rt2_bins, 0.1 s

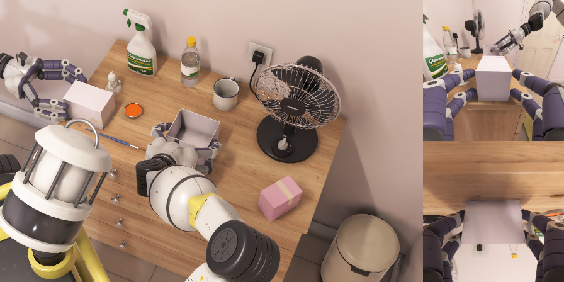R 607 292 65, 63 51 -59, -63 78 0, 134, tips 29 -81 235, 29 79 235, -29 79 235, -29 -81 235. L 347 641 56, 62 -77 -14, -78 -63 0, 97, tips 29 62 234, 29 -61 234, -29 -61 234, -29 61 235. Camera 39 -672 1698, 32 47 -82, 87 -49 6

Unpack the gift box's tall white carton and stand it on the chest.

0 128 128 128 128 128 128 104 128 128 128 128 128 128 128 128 128 128 128 128 128 128 128 129 128 128 132 128 129 128 128 127 128 128 127 128 128 129 128
